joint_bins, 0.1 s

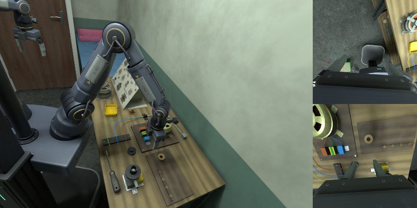R joints 47 11 -47 114 13 40 -39, 68 -552 144, 0 1 -100, -88 -47 0, 50. L joints -23 6 -8 103 -19 77 19, 381 202 340, 0 0 -100, 0 -100 0, 110. Torso joints 561. Base. Camera -442 -504 780, 79 -4 -61, 9 -98 18

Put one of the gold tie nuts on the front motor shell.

147 141 134 117 144 131 108 115 128 128 128 128 128 128 128 255 128 128 128 128
